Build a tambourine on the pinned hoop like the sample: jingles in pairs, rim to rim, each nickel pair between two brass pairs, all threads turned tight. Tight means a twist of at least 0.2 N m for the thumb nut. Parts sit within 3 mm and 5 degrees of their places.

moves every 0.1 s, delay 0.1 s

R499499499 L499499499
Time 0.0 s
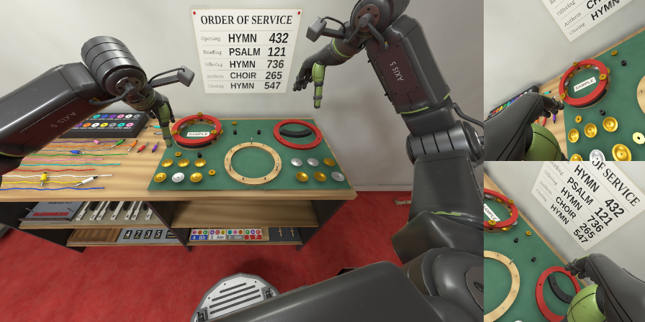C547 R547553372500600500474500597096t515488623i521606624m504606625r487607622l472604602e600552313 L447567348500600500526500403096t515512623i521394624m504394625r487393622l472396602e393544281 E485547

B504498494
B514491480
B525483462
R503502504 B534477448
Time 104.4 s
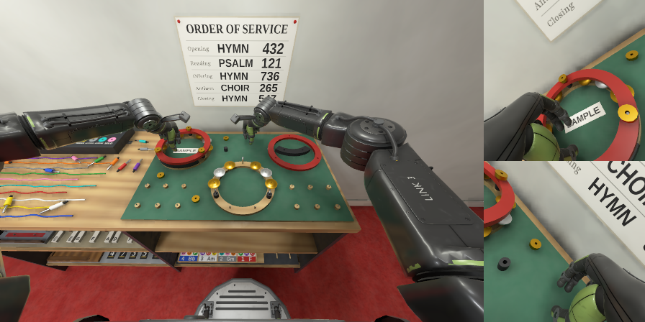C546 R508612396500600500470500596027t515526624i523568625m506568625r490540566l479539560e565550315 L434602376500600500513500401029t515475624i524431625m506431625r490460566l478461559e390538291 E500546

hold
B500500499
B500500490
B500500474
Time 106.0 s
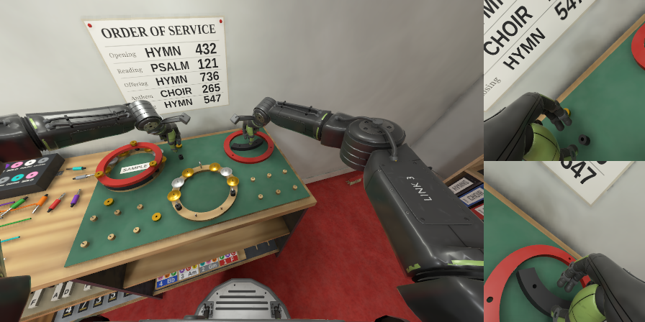C546 R507612396500600500470500595027t515526624i523568625m506568625r490540566l479539560e565551315 L434603376500600500513500401029t515475624i524431625m506431625r490460566l478461559e391538291 E500546

L502517500
L501515499
L500514499
L500513499
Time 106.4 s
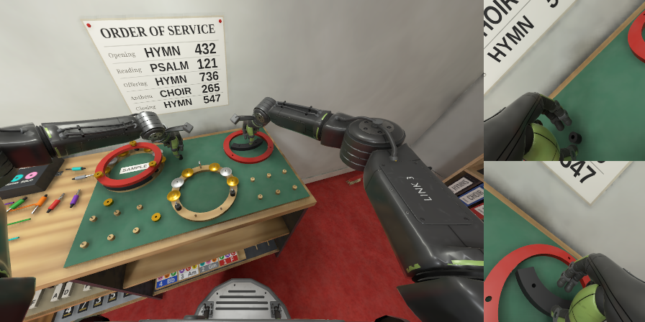C546 R507612396500600500470500596027t515526624i523568625m506568625r490540566l479539560e564551315 L434612376500600500513500401029t515475624i524431625m506431625r490460566l478461559e391542293 E500546

L501512499
L501508499
L501504499
L501501499
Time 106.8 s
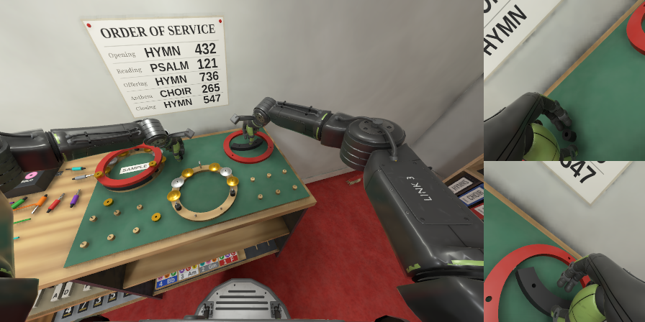C546 R508612396500600500470500596027t515526624i523568625m506568625r490540566l479539560e564551315 L434617376500600500513500401029t515475624i524431625m506431625r490460566l478461559e391545293 E500546

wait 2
Lt500496500i500505500m500504500
hold
Lt500496500i500505500m500504500
Lt499497500i500505500m500504500
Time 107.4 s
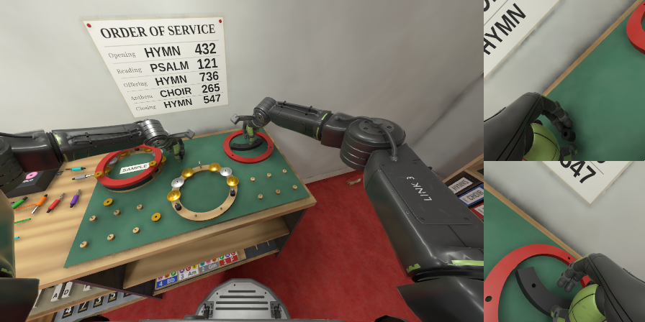C546 R508612396500600500470500596027t515526624i523568625m506568625r490540566l479539560e564551315 L434618376500600500513500401022t516472624i524435625m506434625r490460566l478461559e391545293 E500546

Lt499497500i500505500m500504500
Lt500497500i500505500m500504500
Lt500496500i500504500m500504500
Lt500501500m500504500
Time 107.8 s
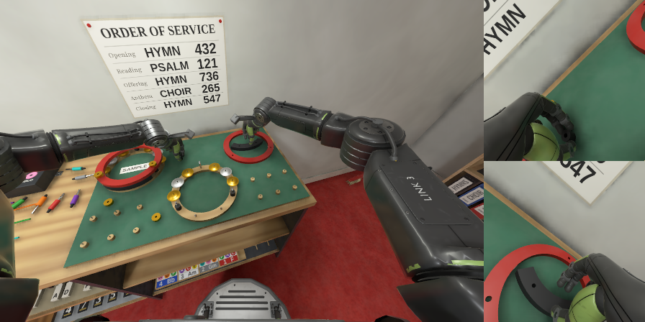C546 R508612396500600500470500596027t515526624i523568625m506568625r490540566l479539560e564551315 L434618376500600500513500401014t515469624i524441626m506439625r490460566l478461559e391545293 E500546

Lt500497499i499502499m500501499
Lt501494498i499502499m500501499r500500497l501500498
L501497499t501493498m500500499
L501492499t501493498i500503499m500502499r500500497l501500497e501494500
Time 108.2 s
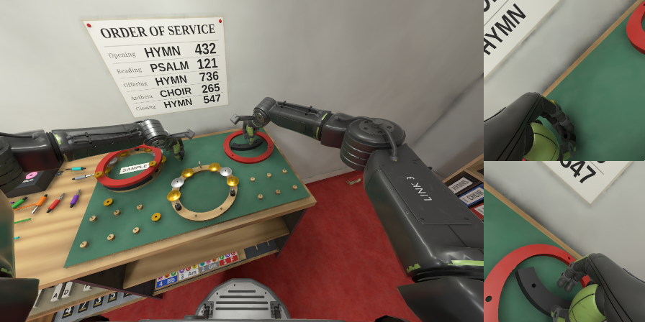C546 R508612396500600500470500596027t515526624i523568625m506568625r490540566l479539560e564551315 L434618376500600500513500401012t515468624i524442625m506441625r490460565l479461559e391545293 E500546

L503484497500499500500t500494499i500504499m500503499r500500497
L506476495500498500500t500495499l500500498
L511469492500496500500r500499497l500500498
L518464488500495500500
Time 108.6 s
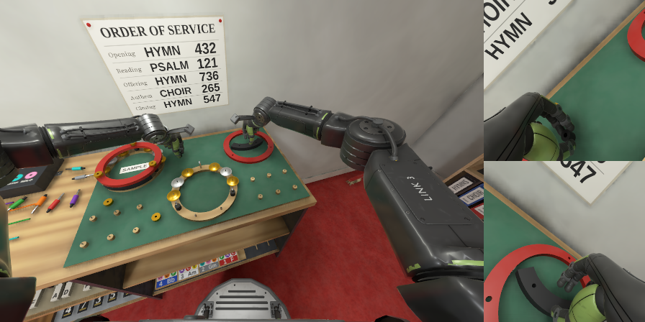C546 R508612396500600500470500596027t515526624i523568625m506568625r490540566l479539560e564550315 L435611376500600500514500401010t515467624i524443625m506440625r490460561l479461556e391542293 E500546

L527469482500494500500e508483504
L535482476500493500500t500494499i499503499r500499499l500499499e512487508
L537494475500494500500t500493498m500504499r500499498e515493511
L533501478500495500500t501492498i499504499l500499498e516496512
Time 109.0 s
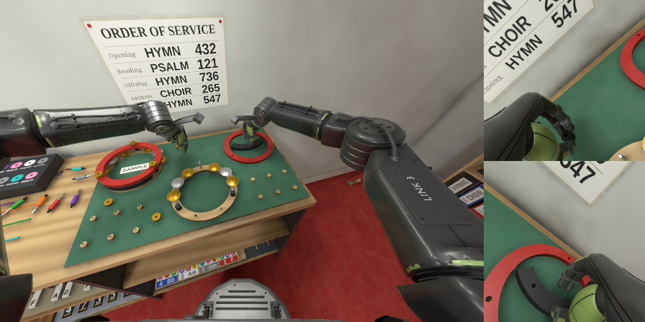C546 R508612396500600500470500596027t515526624i523568625m506568625r490540566l479539560e564551315 L446600368500600500523500403010t515467624i524443625m506441625r490459559l479460554e394535294 E500546

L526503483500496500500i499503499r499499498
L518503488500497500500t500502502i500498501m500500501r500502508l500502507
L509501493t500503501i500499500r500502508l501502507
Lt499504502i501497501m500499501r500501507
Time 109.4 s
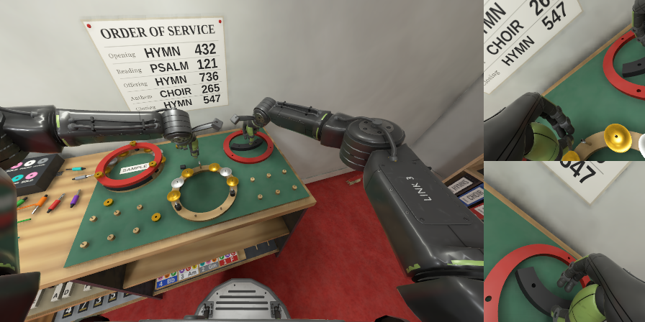C546 R507612396500600500470500596027t515526624i523568625m506568625r490540566l479539560e564551315 L457601361500600501530501405000t516460623i523447624m506444624r490459559l478460554e399534298 E500546

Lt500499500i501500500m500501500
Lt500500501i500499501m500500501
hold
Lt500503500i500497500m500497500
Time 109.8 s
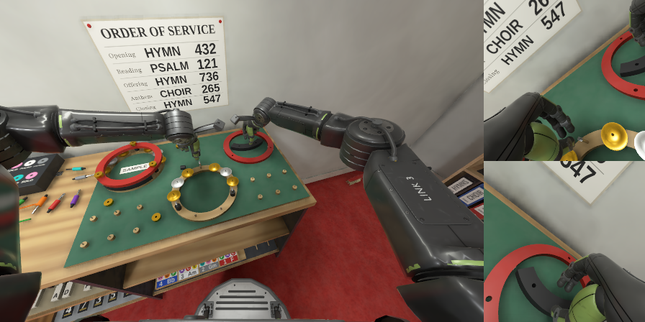C546 R507612396500600500470500596027t515526624i523568625m506568625r490540566l479539560e564551315 L458601360500600500530500405003t515462624i524444625m506444626r490460566l479461559e399534298 E500546

L495499499500506500500t500512500i500488500m500488500
L487499500500514500500i500488500
L478501500500522500500m500492500
L472504500500529500500
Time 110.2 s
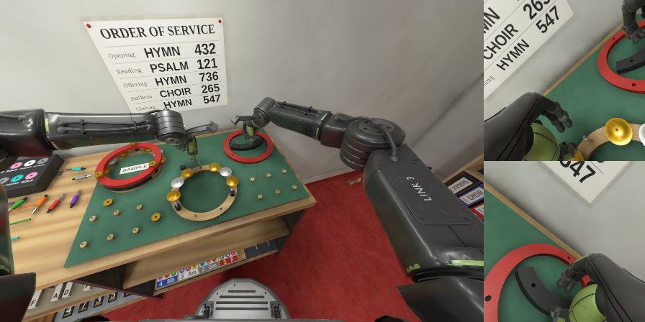C546 R507612396500600500470500596027t515525624i523568625m506568625r490540566l479539560e564551315 L454601361500600500515500401025t515473625i523433626m506433626r490460566l479461559e395535295 E500546

L473511500500532500500e473509474
L477518500500532500500
L483519500500528500500
L488517500500522500500
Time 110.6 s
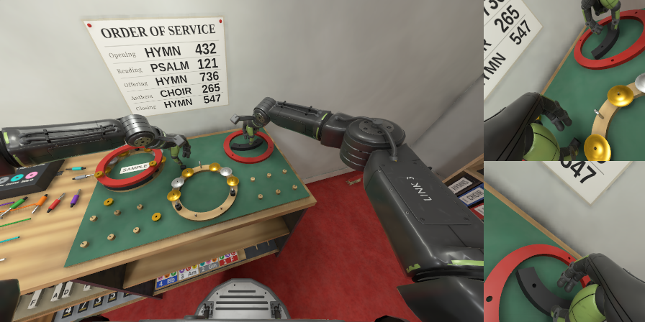C546 R508612396500600500470500596027t515526624i523568625m506568625r490540566l479539560e565551315 L443607361500600500469500405028t515474625i523432626m506432626r490460566l479461559e384539285 E500546

L494510500500513500500
L499502499500505500500
hold
hold
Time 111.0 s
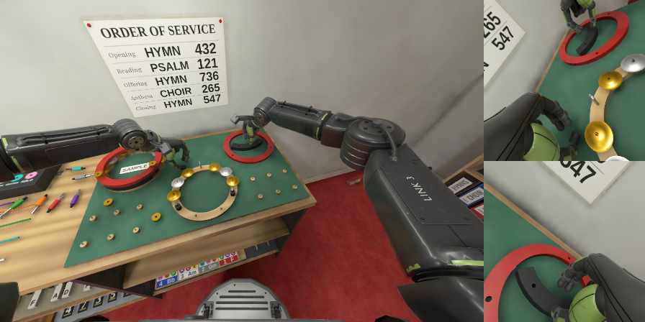C546 R508612396500600500470500596027t515526624i523568625m506568625r490540566l479539560e565551315 L440611361500600500454500411028t515474625i523432626m506432626r490460566l479461559e382542282 E500546

L501499499
Lt500502501i500497501m500502499
Lt499512502i498486502m499512491
Lt499524501i496474501m499524472
Lt500531498i495470498m500521460
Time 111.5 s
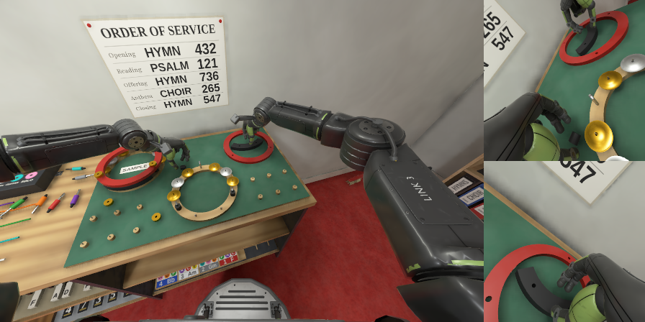C546 R508612396500600500470500596027t515526624i523568625m506568625r490540566l479539560e564551315 L440611361500600500454500411036t515482626i522422627m505441619r490460566l479461559e382542282 E500546

Lt501525497i494478496m501510463
Lt501515497m501502482
Lm501501494
Lm500499496
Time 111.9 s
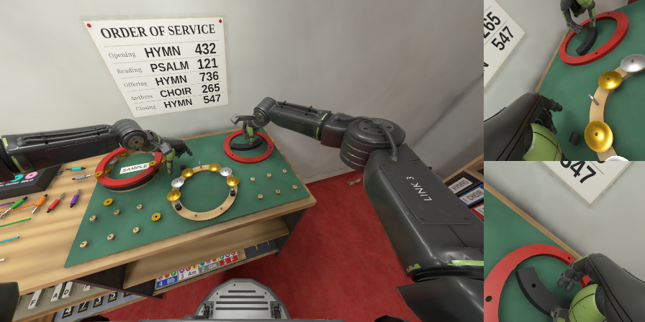C546 R508612396500600500470500596027t515526624i523568625m506568625r490540566l479539560e564551315 L440611361500600500454500411071t515511623i516395624m506457578r490460566l479461559e382542283 E500546

Lt500498501i500502501
Lt500488501i500511501m500499498
L500499499500498498500
L500499499500497497500t500488500i499513500
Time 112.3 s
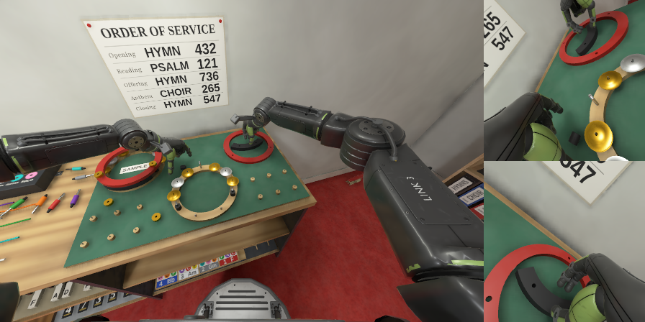C546 R508612396500600500470500596027t515526624i523568625m506568625r490540566l479539560e564551315 L440611361501600500455500411062t515506624i516403625m506456574r490460566l479461559e382542283 E500546

L500499499499496497500t500494499i499513500
L500499499499496496500t500494499i500514500
L499499499499495495500t500489500i500513500
L499499499499494495500t500488500i500512500
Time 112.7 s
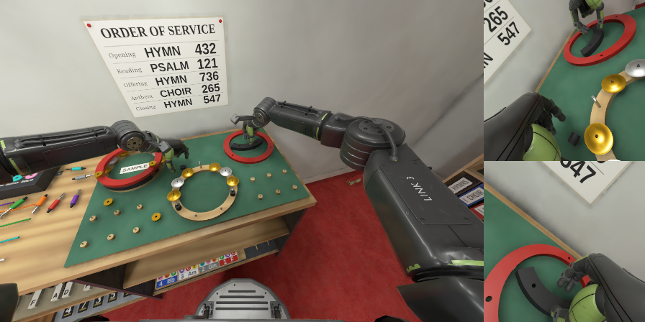C546 R508612396500600500470500596027t515526624i523568625m506568625r490540566l479539560e564551315 L440611361507600499460501408042t515495624i515419625m506456574r490460566l479461559e381543282 E500546

L500499500499494495500t500489500i500511500
L500499500499495494500t500491500i500505500
L500499499499494494500t500491500i500504500
L499499499499493494500t500501500i500501500
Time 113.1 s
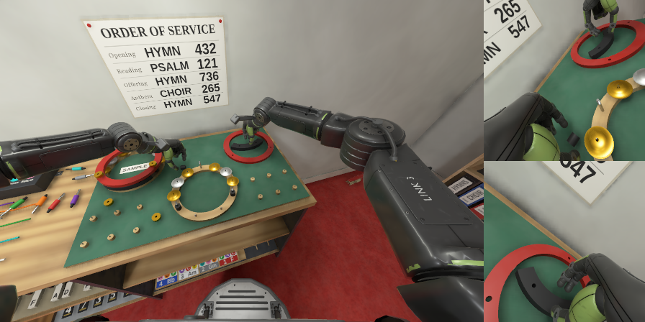C546 R508612396500600500470500596027t515526624i523568625m506568625r490540566l479539560e564551315 L440611362516599498468503405023t515481625i515430625m506456574r490460566l479461559e380544280 E500546

L499500499498493494500t500497499i500507499m500500499r500500499l500500499
L500500499498494494500t500495500i500501500m499500500r500499500l500500501
L500499499499494494500t500495500m500500501r500500501l500500501e498499497
L499499499499494494500t500501500i500499500m500500501r500500501
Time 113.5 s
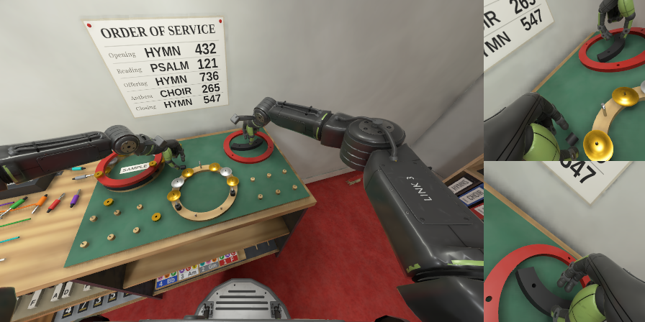C546 R508612396500600500470500596027t515525624i523568625m506568625r490540566l479539560e565551315 L440612362525597497478503402016t515476624i515434625m506456574r490460566l479461560e379546279 E500546

L500499499499494494500t500497499i500505499m500500499r500500499l500500499
L500500499499494494500t500499500i500501500m500500499r500500499l500500499
L500499499499494494500t500494499i500503499m500500499r500500499
L500499499499494495500t500499501i500497501
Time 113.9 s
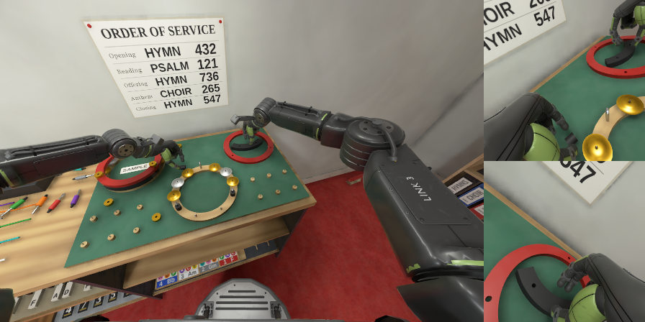C546 R508612396500600500470500596027t515526624i523568625m506568625r490540566l479539560e564551315 L439612362535594498488503401013t515474624i516435625m506456574r490460566l478461559e378546277 E500546

L500500499499495496500m500500501r500500501
L500500499499495496500
L500499499499495496500t500501500
L500499499499496496500
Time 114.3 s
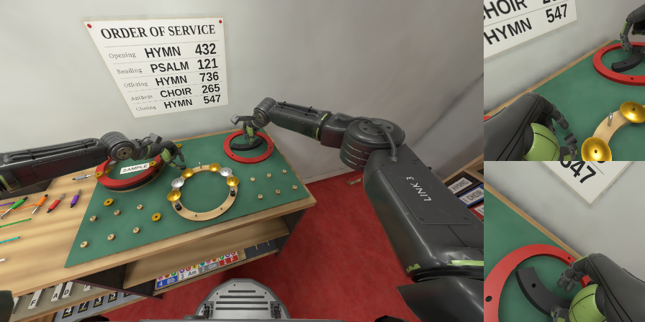C546 R508612396500600500470500596027t515526624i523568625m506568625r490540566l479539560e564551315 L439612362541591500496501400014t515473625i516433626m506456574r490460566l478461559e377547276 E500546

L500499499499497497500
L501501499
L501503498
hold
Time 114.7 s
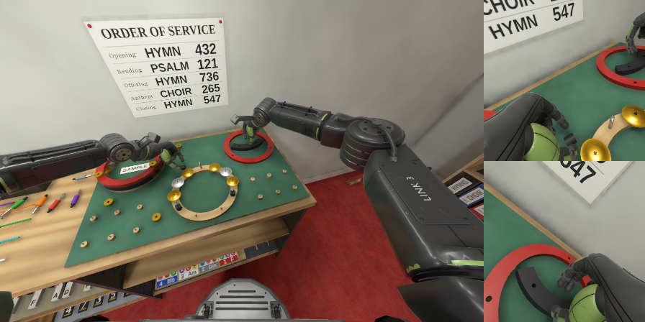C546 R508612396500600500470500596027t515526624i523568625m506568625r490540566l479539560e565551315 L439613362545589500500500400014t515474625i516433626m506456574r490460566l478461559e377548275 E500546

L501500499
hold
hold
L501503499500500499500
L501507499
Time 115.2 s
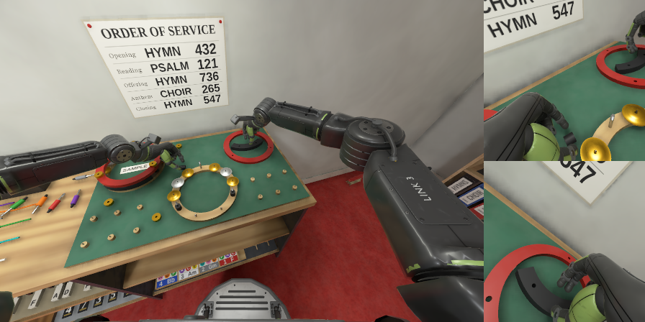C546 R508612396500600500470500596027t515526624i523568625m506568625r490540566l479539560e564551315 L439614362545589500500500400014t515474625i516433626m506456574r490460566l478461559e377548275 E500546

L501507499
L501506499
L501505499
L501503499
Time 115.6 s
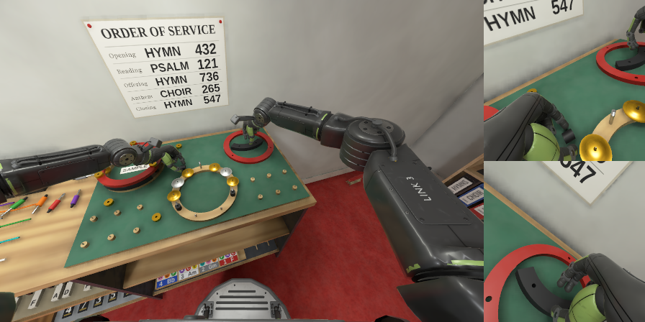C546 R508612396500600500470500596027t515526624i523568625m506568625r490540566l479539560e564551315 L439617362546589500500500400014t515474625i516433626m506456574r490460566l478461559e377550276 E500546

hold
L501499499
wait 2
Lt500494500i500506500
hold
Lt500494500i500506500
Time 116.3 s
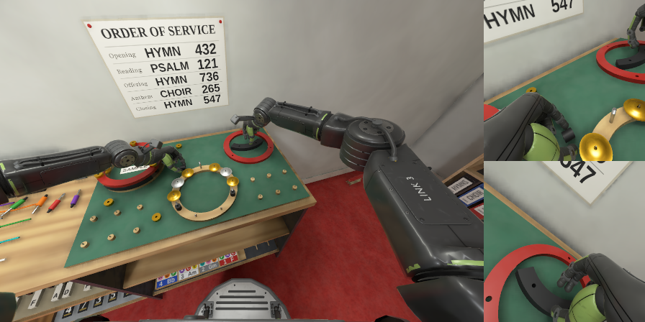C546 R508612396500600500470500596027t515526624i523568625m506568625r490540566l479539560e564551315 L439618362546589500500500400013t515473625i516434626m506456574r490460566l478461559e377550276 E500546

L501498499
L501496499t500496498i500506498m500500499r500500499
L501493499t500493498i501509497m500500497r500500497l501499498
L501490500t500494498i501506498
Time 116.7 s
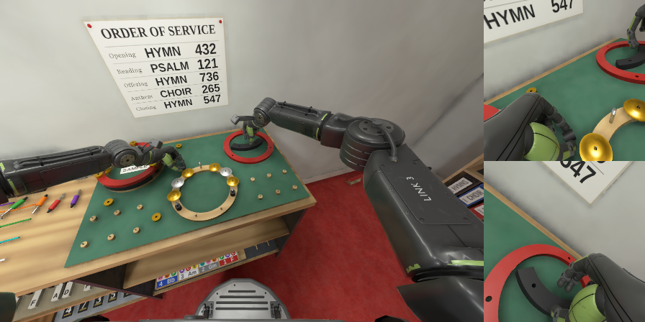C546 R508612396500600500470500596027t515526624i523568625m506568625r490540566l479539560e564551315 L439618362546589500500500400006t515468625i515439626m506456574r490460566l478461559e377550276 E500546

L500488500t501493498i501506498m500500497r500500497l501500497
L500487500m500500497r500500497l500500498
L501486500m500500497r500500497l500500498
L501490500t501494499m500500497r500500497l500499498
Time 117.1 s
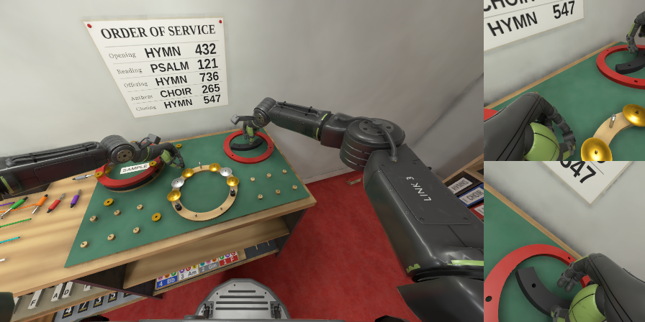C546 R508612396500600500470500596027t515526624i523568625m506568625r490540566l479539560e564551315 L439613362546589500500500400003t515467624i516441625m506456570r490460562l479461556e377549275 E500546

Li501505499m500500497l500499498
Lm500500497r500499498l500499498
Lt501493498i501506498m500500497
L501498499500500501500i501507498r500499499
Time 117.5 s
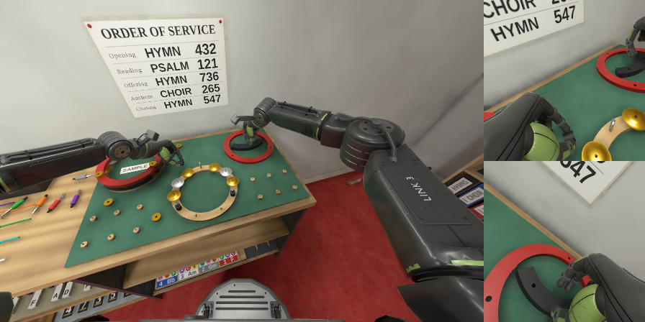C546 R508612396500600500470500596027t515526624i523568625m506568625r490540566l479539560e564551315 L439611362546589500500500400003t515466624i516441625m507456567r490460559l479459553e377548275 E500546

L501495500501501505500t501493498r499499499l500499499e504493506
L501491502502502511500m500499499
L502489506504504519500i501507498r500499498
L501490508505506525500t501492498i501508498
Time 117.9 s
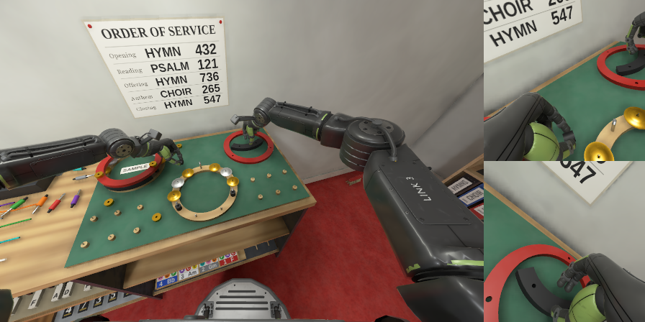C546 R508612396500600500470500596027t515526624i523568625m506568625r490540566l479539560e565551315 L438610363538593501498502400003t515466624i516441625m507456564r490458558l478458552e378546276 E500546

L500492510506507528500m500500499r500499499l500500499
L500495510506507530500
L500499510506506530500i501508497e522487524
L500503510506506530500
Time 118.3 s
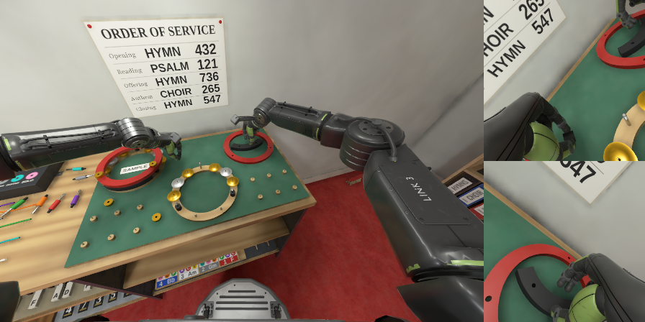C546 R508612396500600500470500596027t515526624i523568625m506568625r490540566l479539560e564551315 L437607368498600507487507401003t515466624i516441626m507455563r490457556l478458551e384541285 E500546

L501505509506507530500
L501509507505507529500
L501511506506507529500
L501512505506507529500e525512521
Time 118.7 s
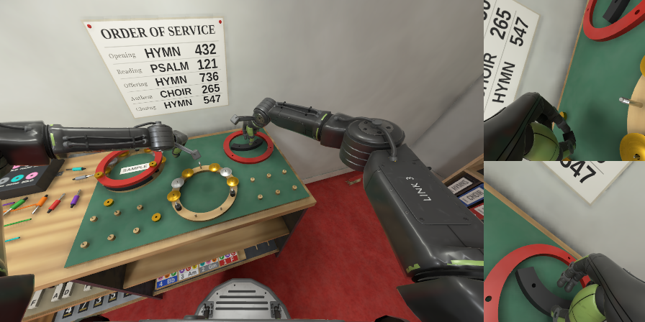C546 R508612396500600500470500596027t515526624i523568625m506568625r490540566l479539560e564551315 L435610373456588518474506404003t515466624i516442625m507455563r490457556l478458551e394538295 E500546

L500512505505506528500e522518518
L500511504505505524500e518521514
L501509501503503514500e512517509
L500508499
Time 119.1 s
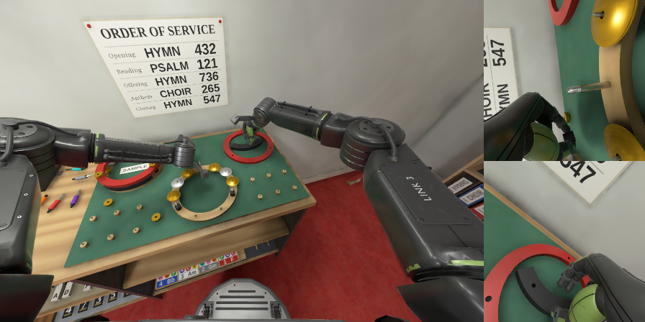C546 R507612396500600500470500596027t515526624i523568625m506568625r490540566l479539560e564551315 L433614376427561530463501407003t515466624i516442625m507455563r490457556l478458551e403545303 E500546

L500504499
L500504499
L501502499
L501501499
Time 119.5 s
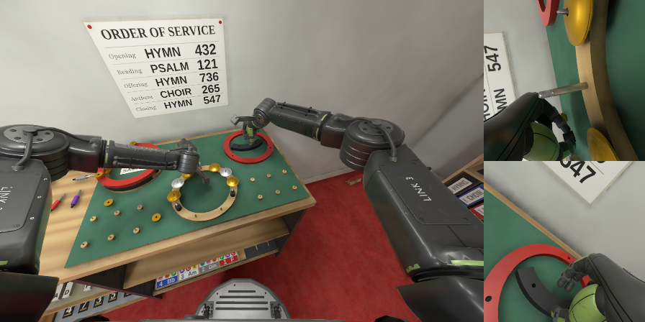C546 R508613396500600500470500596027t515526624i523568625m506568625r490540566l479539560e564551315 L433618376425558530463500407003t515466624i516442625m507455563r490457556l478458551e405548303 E500546

hold
hold
L500500499
L500501499
L500501499
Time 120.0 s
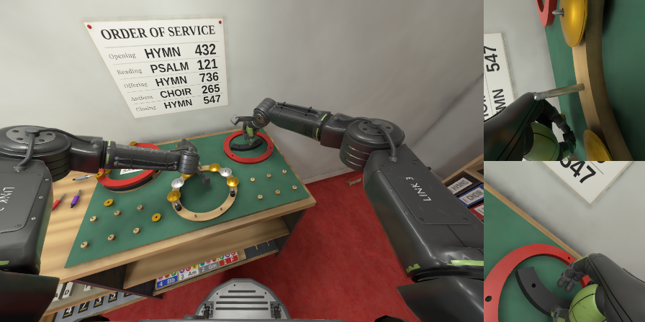C546 R507613396500600500470500596027t515526624i523568625m506568625r490540566l479539560e564551315 L433619376425559530463500407003t515466624i516442625m507455563r490457556l478458551e405548304 E500546

L501500499
Lt502491498r500499499
hold
L500499499
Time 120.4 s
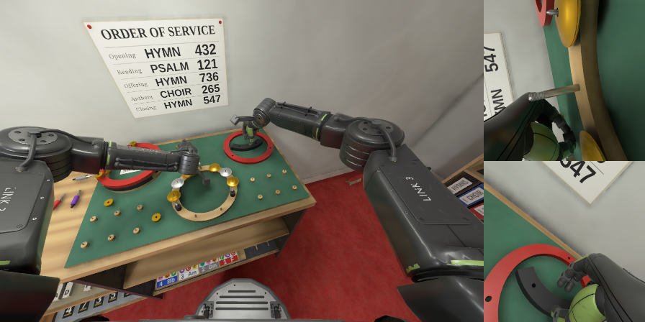C546 R507613396500600500470500596027t515526624i523568625m506568625r490540566l479539560e564551315 L433619376425559530463500407003t515466624i516442625m507455563r490457556l478458551e405549304 E500546

hold
hold
hold
hold
hold
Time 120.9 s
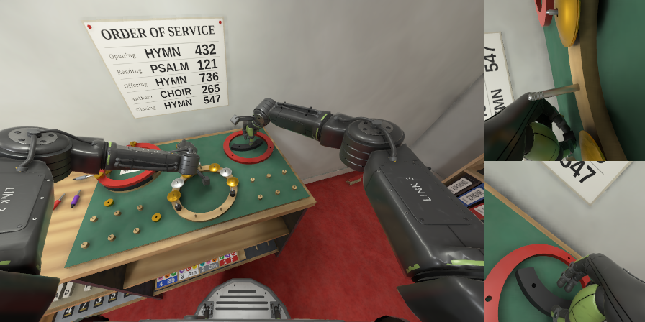C546 R507613396500600500470500596027t515526624i523568625m506568625r490540566l479539560e564551315 L433619376425559530463500407003t516466625i516442625m507455563r490457556l478458551e405549304 E500546

hold
Lt500496499i500504499
Lt500501500i500501500
Lt500502500i500498500
Lt500504500i500496500
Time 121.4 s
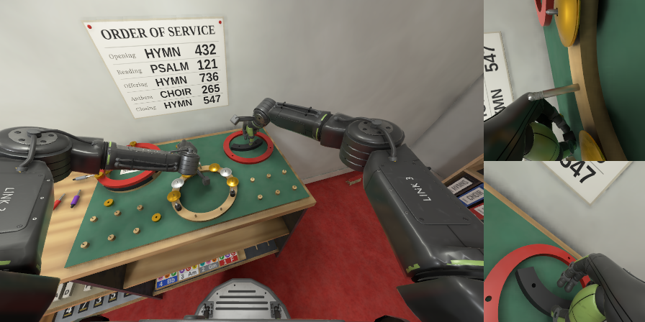C546 R507613396500600500470500596027t515526624i523568625m506568625r490540566l479539560e564551315 L433619376425559530463500407004t516467625i516441626m507455563r490457556l478458551e405549304 E500546

Lt500509500i499490500m500500502r500501502l500501501
Lm500499504r500502505l500500503
Lt500505500m500500505r500501504l500501504
Lm500502507r500503504l501503504
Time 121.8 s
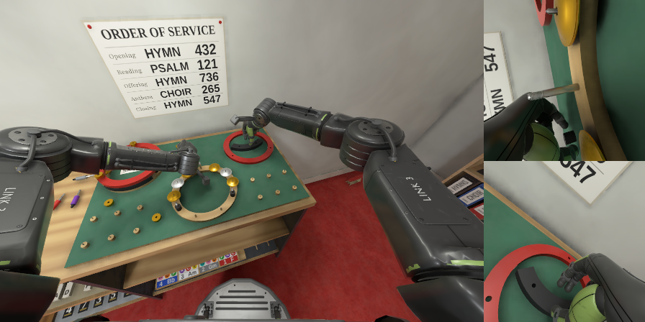C546 R507613396500600500470500596027t515526624i523568625m506568625r490540566l479539560e564551315 L433620376425559530463500407018t515476625i515431626m507455566r490458559l478459553e405549304 E500546

Lm500501506r500502504l501502505
Lm500501504
Lm499500502r500500502
Lt500499500m499500502r500500502l500500501
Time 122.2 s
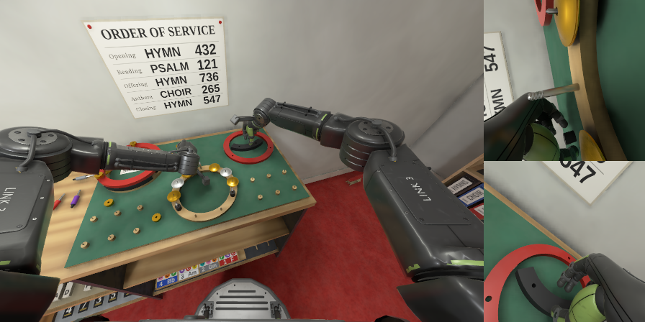C546 R507613396500600500470500596027t515526624i523568625m506568625r490540566l479539560e564551315 L433620376425559530463500407018t515476625i515430626m506457573r490460564l478461559e405549304 E500546

L501497499
L503493498m500500501
L505488497r500499501
L507482497
L507483497
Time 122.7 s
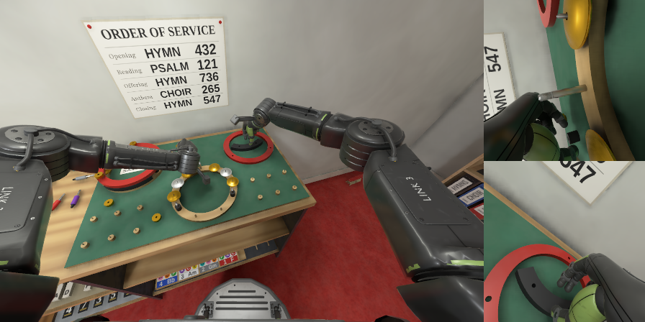C546 R507613396500600500470500596027t515526624i523568625m506568625r490540566l479539560e564551315 L434617375425558530463500407017t516475625i515430626m506457574r490460565l478461559e405548303 E500546

L504490498
hold
hold
L500493499500500499500
